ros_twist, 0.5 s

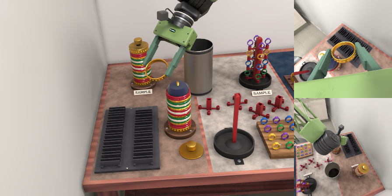R 983 -23 1063, 9 73 -67, 99 2 16, 68. Base. Camera 464 584 1515, 56 -60 -57, -77 -63 -10

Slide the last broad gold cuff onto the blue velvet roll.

twist: {linear: {x: -0.085, y: -0.029, z: -0.018}, angular: {x: 0.66, y: 0.15, z: -0.29}}
gripper: {position: 0.065}
cmd_vel: {linear: {x: 0.000, y: 0.000}, angular: {z: 0.000}}
